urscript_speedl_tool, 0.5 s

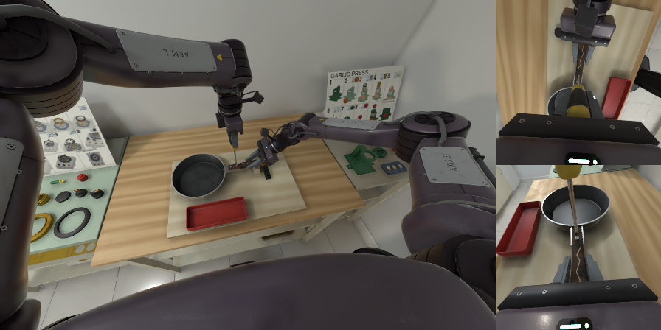R 6 562 426, -75 64 -16, -21 0 98, 29. L -49 416 415, 1 100 0, 26 0 -96, 29. Base. Camera 633, 0 80 60, 100 0 0

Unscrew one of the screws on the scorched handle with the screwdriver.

speedl(in_tool([0.000, 0.000, 0.000, 0.00, 0.00, 0.00]), a=5) # right
rq_move(255) # right
speedl(in_tool([0.003, 0.001, 0.013, -0.01, 0.00, 1.16]), a=5) # left
rq_move(255) # left
set_base([0.000, 0.000, 0.000])
